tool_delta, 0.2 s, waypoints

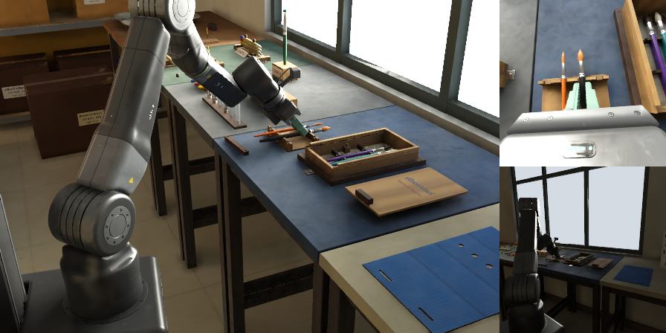R 127 585 1403, 58 78 24, 39 0 -92, 10. Base. Camera 617, -1 44 90, 100 2 0

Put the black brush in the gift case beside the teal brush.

R502500498500500500490 B500500500
